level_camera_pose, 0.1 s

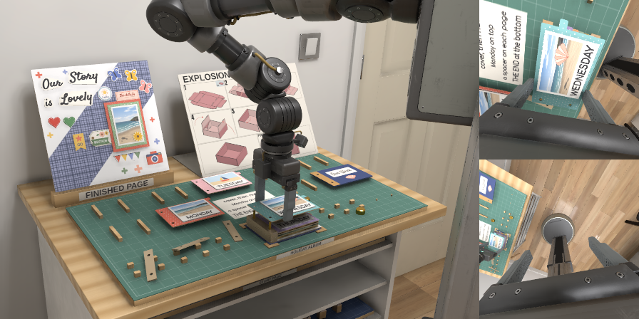R 604 130 1012, 0 100 0, 95 0 -30, 110. L 92 531 1079, 0 100 0, 55 0 -84, 93. Base. Camera 1448, 1 37 93, 100 -3 0
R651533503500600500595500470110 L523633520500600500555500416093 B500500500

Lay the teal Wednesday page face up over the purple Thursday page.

L523635520500600500555500416088
